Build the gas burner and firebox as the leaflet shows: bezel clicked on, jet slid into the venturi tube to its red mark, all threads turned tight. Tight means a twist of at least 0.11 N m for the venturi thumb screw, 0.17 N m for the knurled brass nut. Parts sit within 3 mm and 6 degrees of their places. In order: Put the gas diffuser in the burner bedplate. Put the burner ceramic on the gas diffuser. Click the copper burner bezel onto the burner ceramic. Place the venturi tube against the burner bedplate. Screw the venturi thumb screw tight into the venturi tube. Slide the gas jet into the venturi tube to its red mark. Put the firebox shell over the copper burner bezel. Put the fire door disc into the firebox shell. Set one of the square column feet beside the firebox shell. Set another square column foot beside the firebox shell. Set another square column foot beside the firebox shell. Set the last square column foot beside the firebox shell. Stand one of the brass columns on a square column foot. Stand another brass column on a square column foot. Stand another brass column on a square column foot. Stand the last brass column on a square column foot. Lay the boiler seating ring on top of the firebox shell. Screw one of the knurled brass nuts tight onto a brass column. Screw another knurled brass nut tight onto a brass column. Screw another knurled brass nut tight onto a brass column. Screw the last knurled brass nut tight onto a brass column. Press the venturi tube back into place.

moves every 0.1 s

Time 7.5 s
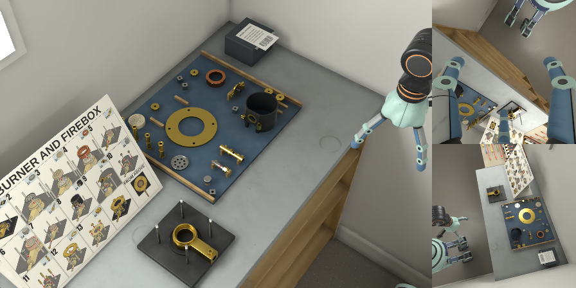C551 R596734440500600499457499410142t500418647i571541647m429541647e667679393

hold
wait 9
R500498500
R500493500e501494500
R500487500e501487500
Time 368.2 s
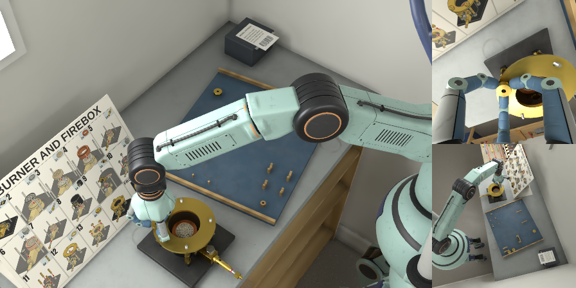C551 R465781415501600500600499490021t500482633i516510633m483509633e546691426

Rt500501498i498498498m503499498
Rt500503497i495496496m506497496
Rt500505495i491495493m509495493
R500500500500514500500t500505496i492495494m508495494
R499499500500537501500t500505497
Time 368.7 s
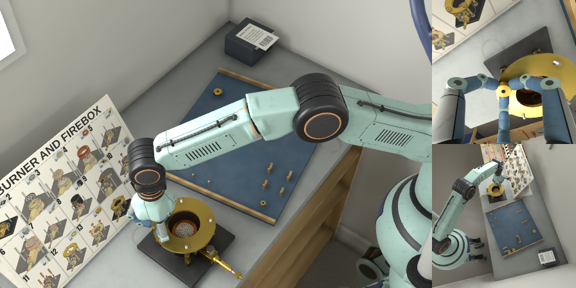C551 R465781415501600500598499481019t500482631i515508632m485509632e546691426

R499499500500553501500i493496496m507495496
R500499500500558500500
R500499500500558500500
R499499500500557500500
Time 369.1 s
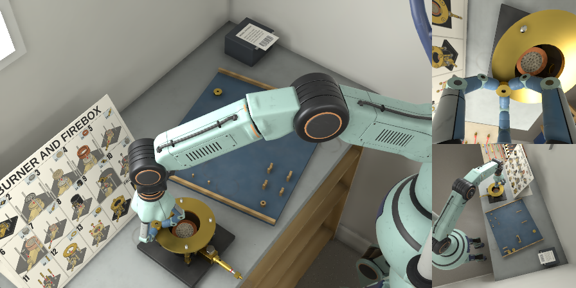C551 R465781415500600500551500414019t500482632i515508632m485509632e546691426

R500499501499558500500
R500499501499558500500
R500499501500558500500
R500500501500559500500
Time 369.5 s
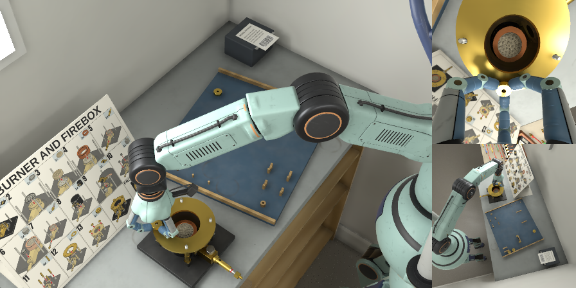C551 R465781415500600500466500406019t500482632i515508632m485510632e546691426

R500500501500559500500i492496495m506494495
R500499501500558500500
R500499501499559500500
R500500501499559500500
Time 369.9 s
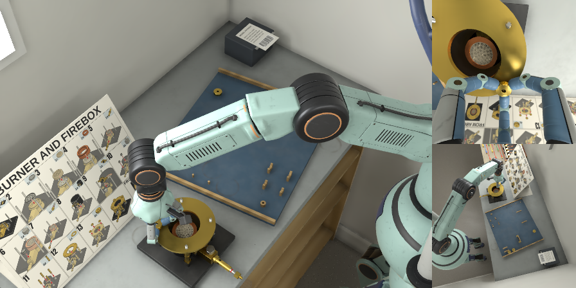C551 R465781415500600500405500467019t500482632i515508632m485509632e546691426

R501500501500559500500
R501499500500558500500
R500499500499558500500
R500500500499559500500
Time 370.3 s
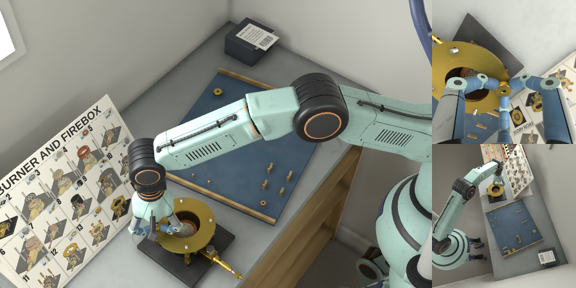C551 R465781415500600500410500543019t500482632i515508632m485509632e546691426

R501500500500559500500
R501499500500558500500
R500499500500557500500
R500500500500558500500m505494495
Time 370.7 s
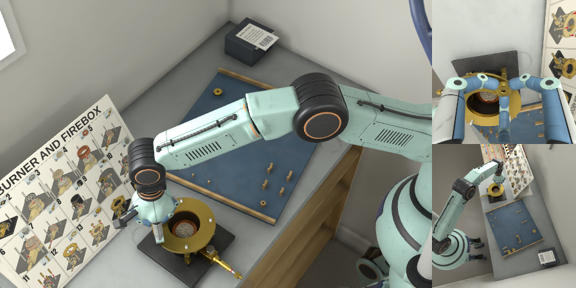C551 R465781415501600500488500599019t500482632i515508632m485509632e546691426

R500500500500559500500
R500499500500558500500
R500499500500558500500
R500499499500559500500
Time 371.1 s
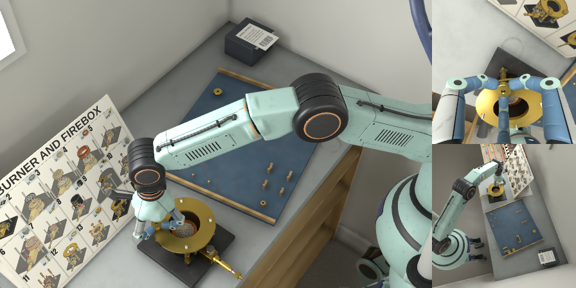C551 R465781415501600499570500571019t500482632i515509632m484508632e546691426

R500499499500545500500
R500499500500520500500
R500499500500505500500
hold
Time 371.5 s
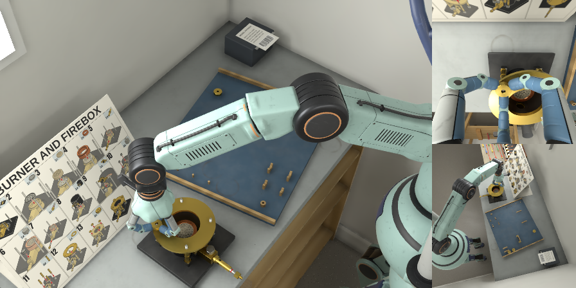C551 R465781415501600499593500537019t500482632i515509632m484508632e546691426

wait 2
Rt500502499i497498498m503497498
R500499499500495500500t500499500i499500500m501500500
R500500499500475500500t500498500i502501500m498501500
R500500500500453500500t500497500i502501500m498501500
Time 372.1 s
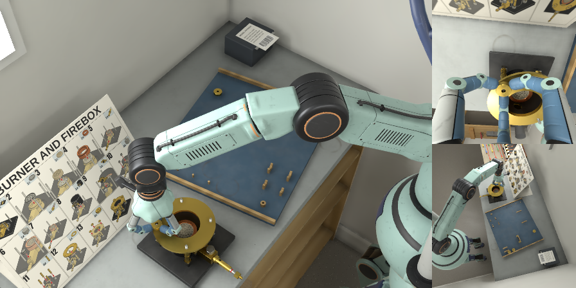C551 R465781415501600499585500552022t500481632i516510633m483509632e546691426

R500500500500444500500
R500500500500442500500m499501500
R500500500500442500500
R500500500500441500500
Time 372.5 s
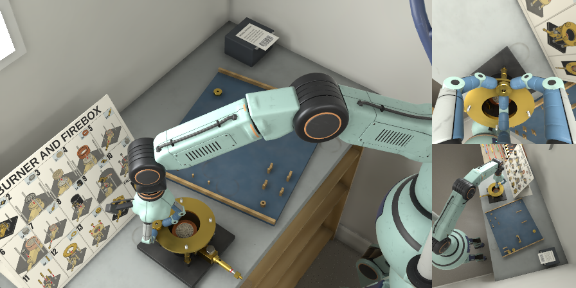C551 R465781415501600499515500599025t500479632i517510632m482510632e546691426

R500500500500441500500
R500500500500442500500i501501500
R500500500500442500500
R500500500500442500500
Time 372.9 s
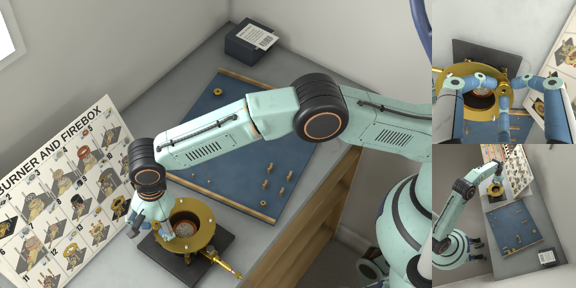C551 R465781415501600500432501573026t500478632i518511632m482510632e546691426

R500500500500442500500i501500500m499501500
R500500500500441500500
R500500500500442500500
R500500500500442500500
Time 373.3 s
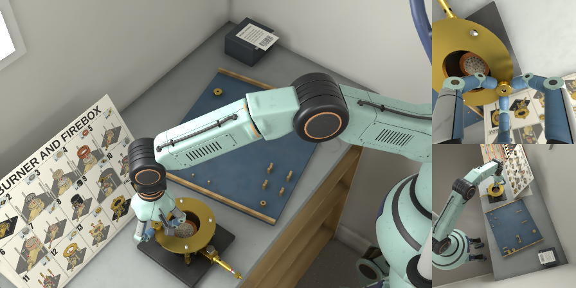C551 R465781415500600499400500493027t500478632i519511632m481511632e546691426

R500500500500442500500
R500500500500443500500
R500500500500442500500
R500501500501442500500
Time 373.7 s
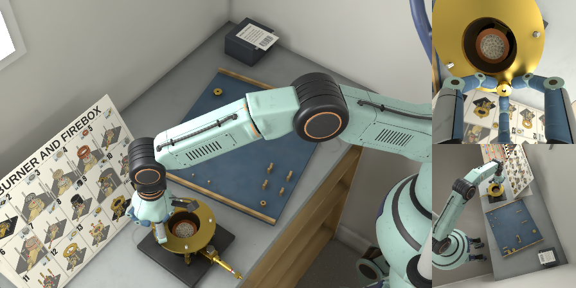C551 R465781415501600499442500419028t500478632i519511632m481511632e546691426

R500501500501441500500
R500500500500442500500
R500500500500442500500t500500501
R500500500500442500500
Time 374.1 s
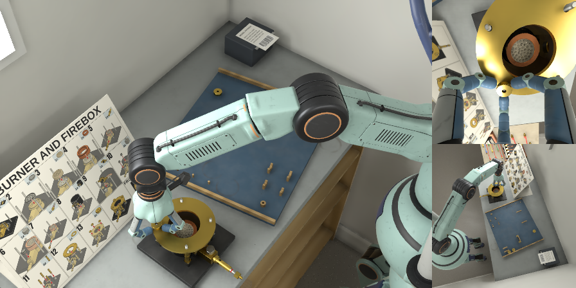C551 R465781415501600499517499401028t500478632i518511632m481511632e546691426

R500500500500443500500
R500500500500442500500
R500500500500442500500t500499500
R500500500500446500500t500505500i496498500m504498500
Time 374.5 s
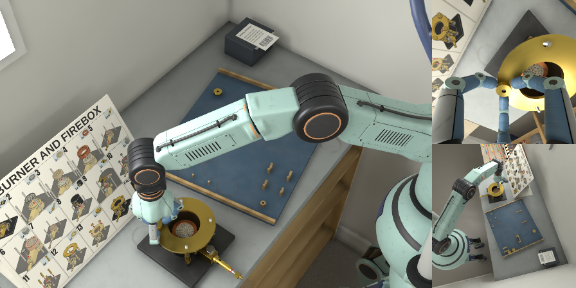C551 R465781415501600499592499461028t500478633i519511632m481511632e546691426

R500500500500466501500
hold
R500500500500499500500t500499499i501500500m504498500
Rt500504496i494496496m506497496
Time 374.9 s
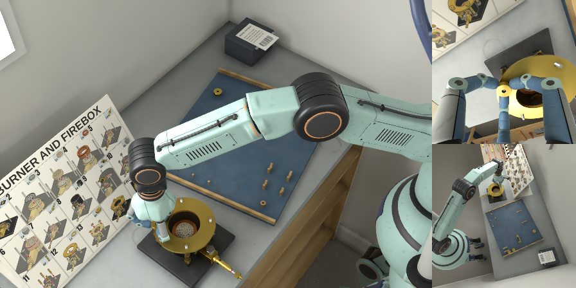C551 R465781415500600499599500490022t500481633i516510633m484509633e546691426

Rt500510493i488492491m512493491
Ri487492491
Rt500509496i489494493m510494493
Rt500508496
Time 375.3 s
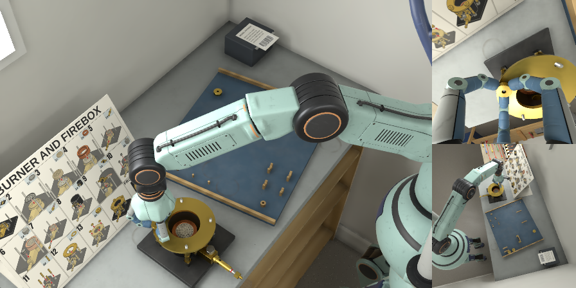C551 R465781415501600499599499489018t500483631i515508631m485509631e546691426

Rm511494493
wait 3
R500499500500520500500
R500499500500540500500
R500499500500546500500t500508495i488494492m511492492
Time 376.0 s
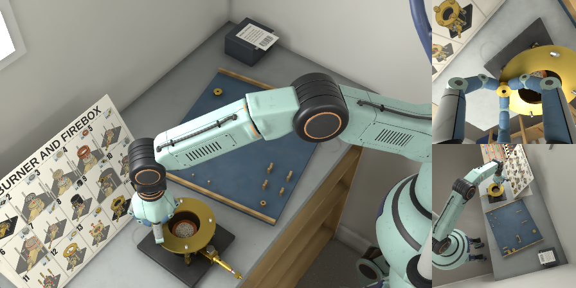C551 R465781415500600500592499461018t500483632i515508632m485509631e546691426

R500499500500547500500t500509494i486493490m512491490
R500499500500547500500t500511493i484493489m514490489
R500499500500548500500i484492488m515490488
R500499500500548500500
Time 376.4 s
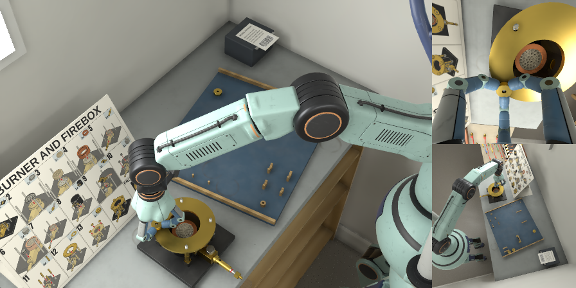C551 R465781415500600500551500414018t500483632i515508631m485509631e546691426

R500499500500547500500
R500499500499547500500
R500499500499547500500
R500499500500547500500
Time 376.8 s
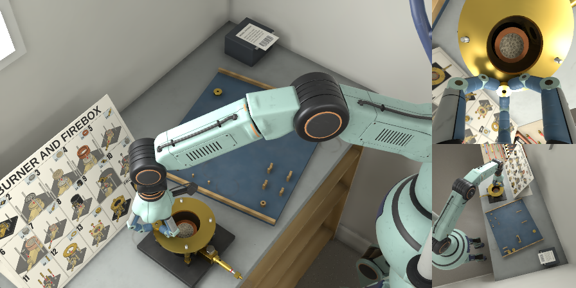C551 R465781415500600499472500404018t500483632i515507631m486509631e546691426

R500499500500547500500
R500499500500547500500
R500499500499547500500i483494488m514489488
R500499500499548500500
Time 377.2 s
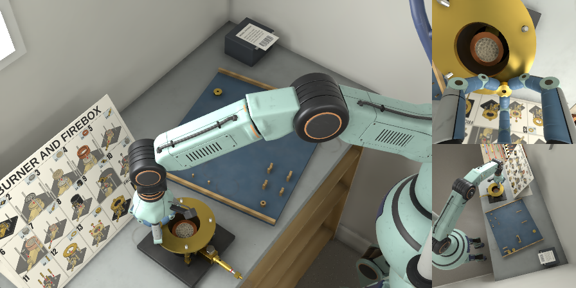C551 R465781415500600500415500447018t500483632i515507631m486509631e546691426

R500499501500547500500
R500499501500548500500
R500499500500547500500
R500499501500547500500
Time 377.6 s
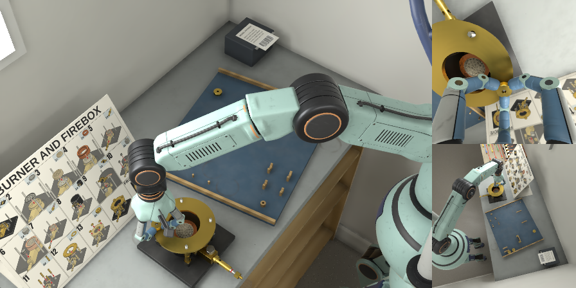C551 R465781415501600500401501516018t500483632i515507631m486509631e546691426

R500499501500548500500
R500499501500548501500
R500499501500548501500i482496488m513487488
R500499501499547500500
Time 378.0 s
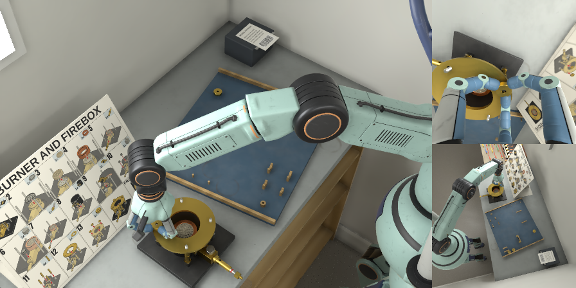C551 R465781415501600500437500578018t500484631i516505631m487511631e546691426

R500499501499547500500i481498488m512486488
R500499501500548500500
R500499500500546500500i480499488m510484488
R500499500500534500500
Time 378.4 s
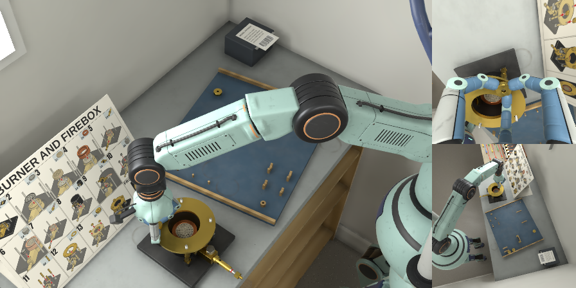C551 R465781415501600499502501600018t500482632i514508631m489513631e546691426

R500500500500500500500i483496489m508482489
hold
Ri487497491m509480488
hold
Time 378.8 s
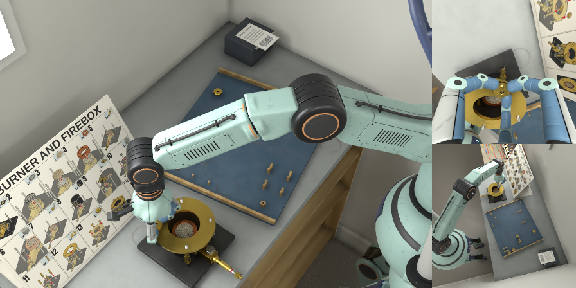C551 R464781416501600499502501600017t500482632i511507630m488512631e546692427

hold
R503500499500500500500
R503500499500504500500i487497492m509480487
R503500499500507500500
R503500499501505500500
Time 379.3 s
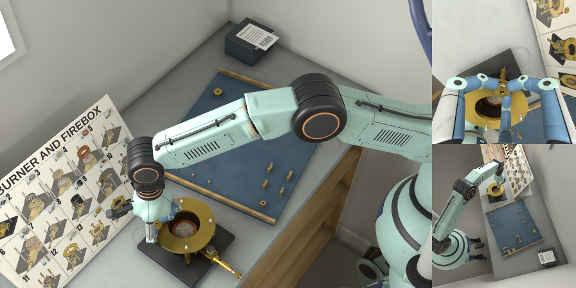C551 R464781416501600499509501600017t500482632i512507630m488512631e546692427

Ri487498492m508479487
hold
hold
R501499500500500500500
hold
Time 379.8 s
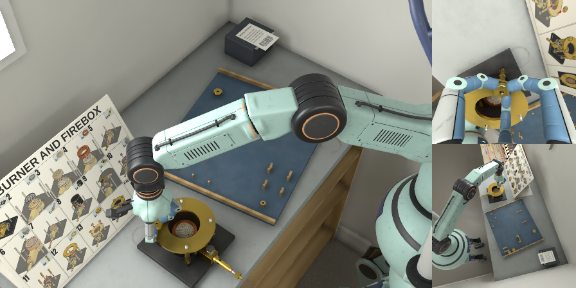C551 R464781416501600499510501600016t500482632i511507630m487512631e546692427

hold
Rt500513492i489499493m508479487
R501500500
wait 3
R500500500
hold
hold
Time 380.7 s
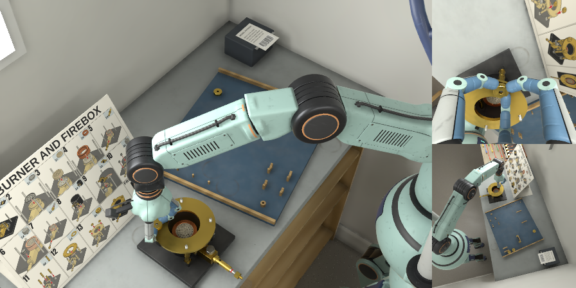C551 R464781416501600499509501600016t500482632i510507630m486511631e545692427

Ri491499495
Rt500511493i493499496m509483489
Rt500504498i497500499m504494497
Rt500499500i501500500m499500500
Rt500497500i502502500m498501500
Rt500495500i504503500m496501500
Rm496501500
hold
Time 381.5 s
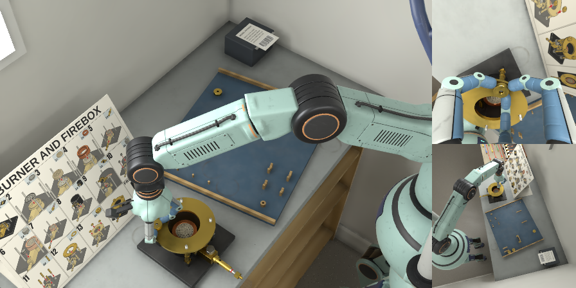C551 R464781416501600499509501600025t500477632i514509631m483513632e545692427

Rm499500500
R500500500t500499500
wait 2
R502493499i500500499
R503484499t500497500i505503500m497501500
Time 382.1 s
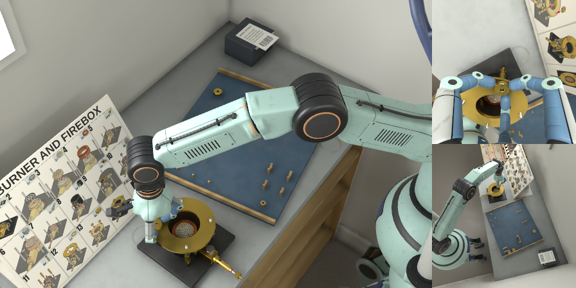C551 R464780416501600499510501600027t500475632i515510630m482514632e546691427

R505477507500496500500t500498500i507503501m496500500
R506475519500492500500i506503502m496500501
R510480536500488500500i504502502
R513487549500484499500
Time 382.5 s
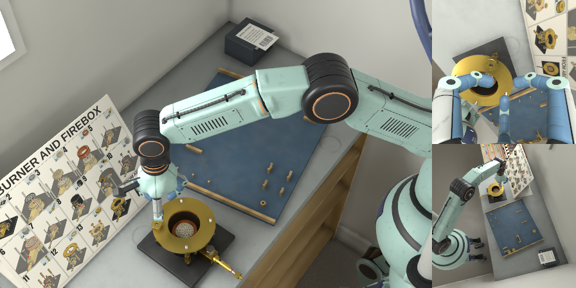C551 R467770424500600499498501600036t500473632i521513632m478514632e550683431

R515492556500482499500m499500500
R516495557500480500500i501500500
R517497558501479500500
R517499558501478500500
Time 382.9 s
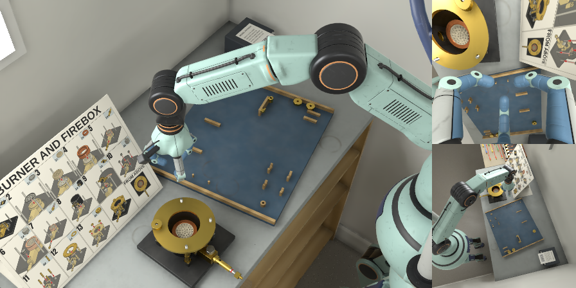C551 R475768449500600499469501595037t500473632i523513632m477513632e556676443

R516500557501478500500
R516499557501478499500
R517500557501477499500
R516500557500477500500
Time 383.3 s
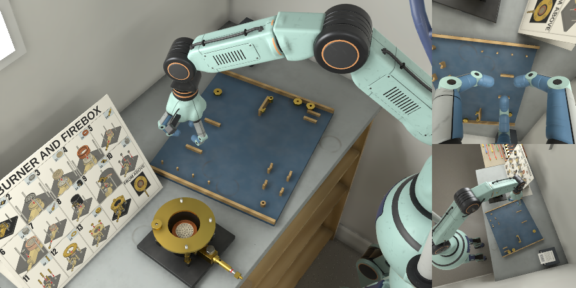C551 R483768478500600499435501576037t500473632i523513632m477513632e560674455

R516500558500477500500
R516500557501477500500
R517500558501477500500
R517501557501478499500
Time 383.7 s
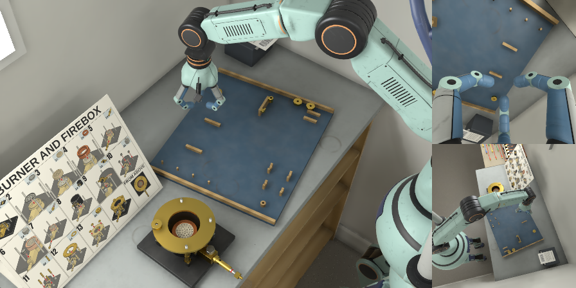C551 R490768503500600499413500549037t500473632i523513632m477514632e563675466

R516504557501479499500
R516507557501480500500
R516513555501481500500
R516519553501482500500
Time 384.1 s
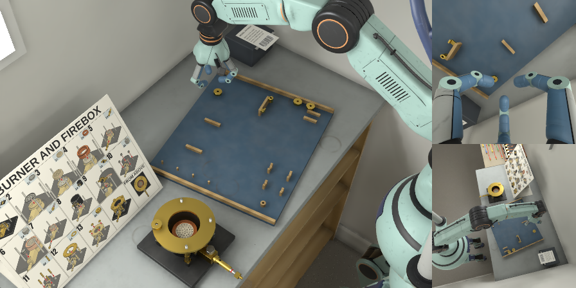C551 R497772528500600500402500520037t500473632i523513632m477514632e565683479

R513527544501487500500
R509532532501492500500
R506532521
R503529511
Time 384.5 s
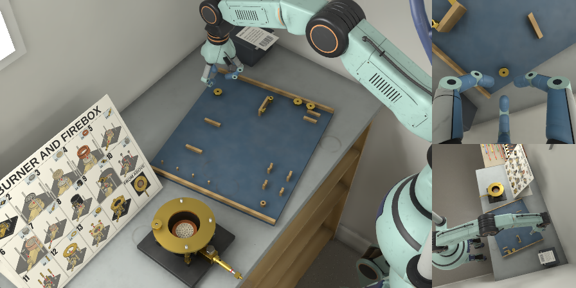C551 R501785541500600500400500510037t500473632i523513632m477514632e564694488

R501521505
R500514501
R500507500
R500503499500499500500
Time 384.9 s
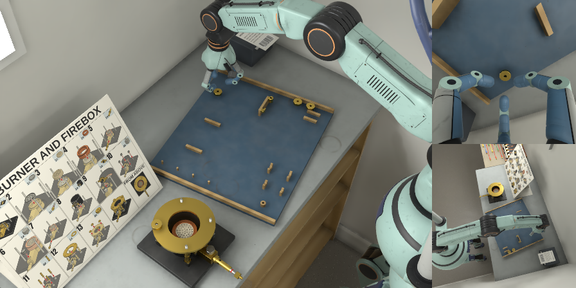C551 R501791542500600500401500510037t500473632i523513632m477514632e563698489

hold
hold
hold
R499507500
R499514500
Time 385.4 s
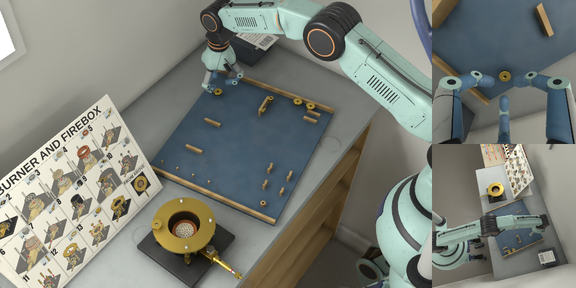C551 R501792542500600500400500509037t500473632i523513632m477514632e563699490

R499520499
R499522499
R500519500
R500512500
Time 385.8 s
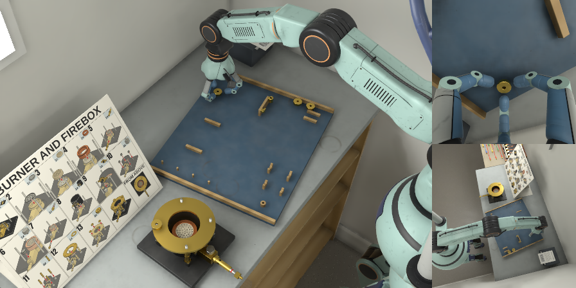C551 R501801541500600500400500509037t500473632i523513632m477514632e562704490

R500505500
hold
hold
Rt500505500i496498500m504497500
hold
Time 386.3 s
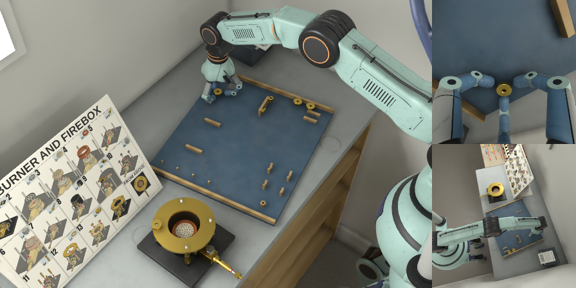C551 R501802541500600500400500509035t500474632i522513632m478513632e561704491

Ri496498500m504497500
Rt500503500i496497500m504498500
Ri496497500m504498500
Rt500503500i496498500m504498500
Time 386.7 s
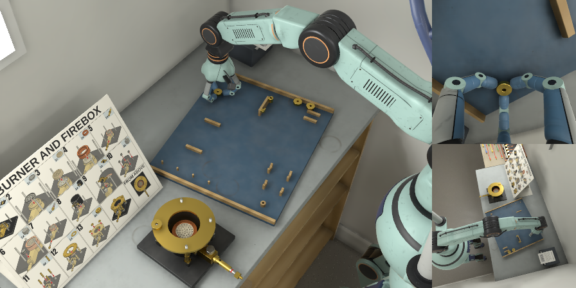C551 R501802541500600500400500509024t500479632i517510633m483510633e562704491

Rt500503500i496498500m504497500
Rt500504501i500501500m500500499
Rt500500499i497499498m503499498
Rt500502498i494497496m506497496
